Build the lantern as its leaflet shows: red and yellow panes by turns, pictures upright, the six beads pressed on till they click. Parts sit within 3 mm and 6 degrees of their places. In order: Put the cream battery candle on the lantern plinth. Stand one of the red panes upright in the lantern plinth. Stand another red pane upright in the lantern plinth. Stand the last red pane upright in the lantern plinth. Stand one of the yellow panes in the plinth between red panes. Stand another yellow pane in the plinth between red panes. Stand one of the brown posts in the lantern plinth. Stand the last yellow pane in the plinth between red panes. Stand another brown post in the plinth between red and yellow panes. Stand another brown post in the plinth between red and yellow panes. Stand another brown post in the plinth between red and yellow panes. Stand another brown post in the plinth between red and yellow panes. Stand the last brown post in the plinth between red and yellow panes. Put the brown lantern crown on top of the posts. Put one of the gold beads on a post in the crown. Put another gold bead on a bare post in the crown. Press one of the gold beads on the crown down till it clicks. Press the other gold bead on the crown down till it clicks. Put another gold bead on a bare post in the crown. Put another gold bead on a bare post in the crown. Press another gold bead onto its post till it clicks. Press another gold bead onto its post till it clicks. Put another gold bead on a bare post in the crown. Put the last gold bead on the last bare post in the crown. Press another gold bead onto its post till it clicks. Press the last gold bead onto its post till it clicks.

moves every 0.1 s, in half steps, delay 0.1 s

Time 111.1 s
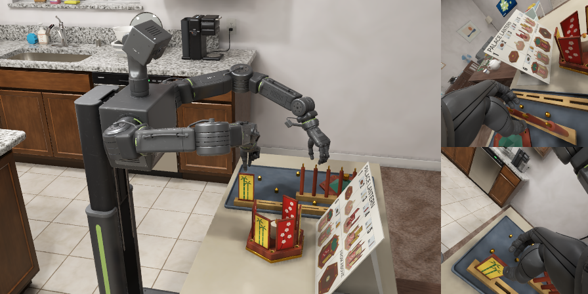C526 R523707631499600499523501597027t512520604i520559606m505559605r492534556l482533550e494638542 L588704637500600500441500581030t512482604i520439605m505439605r492466556l482467550e519646703

hold
L497498499
hold
hold
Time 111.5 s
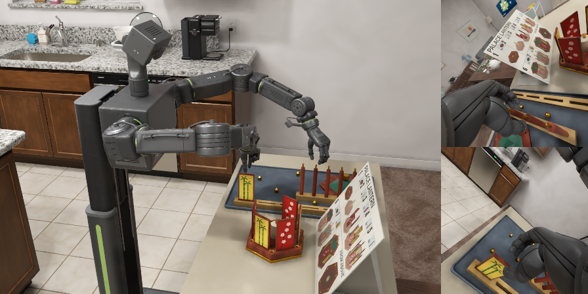C526 R523708631500600500523500597027t512520604i520559606m505559605r492534556l482533550e494639542 L588704637500600501441500581030t512482604i520439605m505439605r492466556l482467550e519646703

hold
L497498497
R498498494 L496498495
L496498495
L496498495
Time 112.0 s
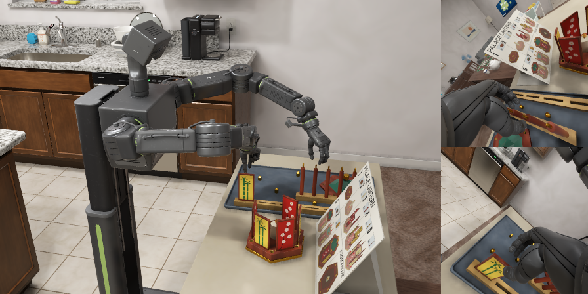C526 R523708631500600500523500597027t512520604i520559606m505559605r492534556l482533550e494639542 L588704636500600501441500581030t512482604i520439605m505439605r492466556l482467550e520646703

hold
hold
hold
R496512500 L496510501
R496526500 L495522504497500499500
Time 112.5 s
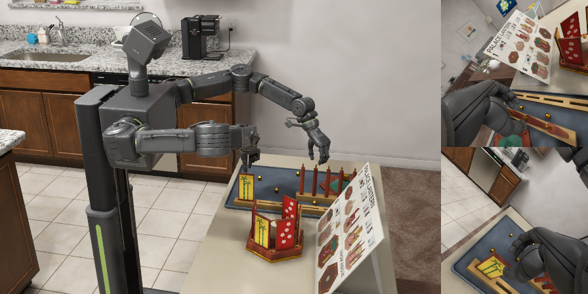C526 R523708630500600500523500597027t512520604i520559606m505559605r492534556l482533550e494639542 L588704636500600501441500581030t512482604i520439605m505439605r492466556l482467550e520646703

R496538500502500499500 L497534503
R498544501 L497538503
R498542501 L498538501500498500500
R497536499e505516509 L497532499
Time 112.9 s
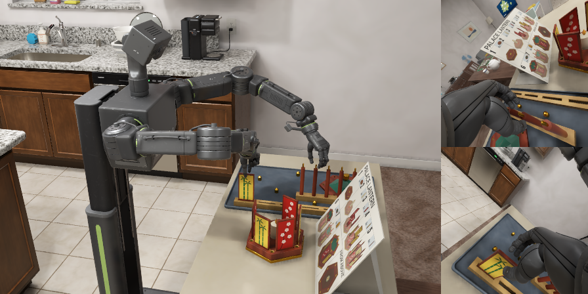C526 R523715631500600501523499597027t512520604i520559606m505559605r492534556l482533550e495644543 L588710637500600499441501581030t512482604i520439605m505439605r492466556l482467550e520649704

R495524498e504510505 L495520498
hold
hold
L497500499
